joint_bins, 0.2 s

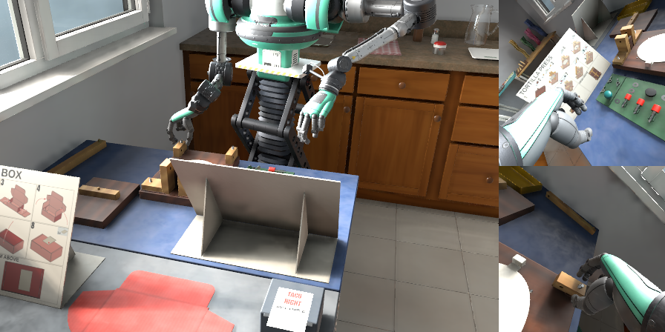R joints 1 3 -26 103 -37 -106 96, 381 -176 828, 4 -1 -100, 21 -98 2, 36, tips 15 21 124, 24 72 126, 6 72 125, -10 41 63, -22 39 59. L joints 17 97 -39 126 56 -35 39, 397 330 968, 0 1 -100, -98 21 0, 35, tips 15 -22 124, 24 -71 125, 6 -72 126, -10 -40 66, -21 -39 60. Torso joints 352. Base. Camera 1605 827 1542, -77 -45 -46, -51 86 0

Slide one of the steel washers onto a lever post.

128 128 128 129 128 127 128 96 128 128 128 128 128 128 128 128 128 128 128 129 128 128 128 128 128 128 128 128 128 128 92 128 128 128 128 128 128 128 128 128 128 128 128 128 128 128 128 128 128 128
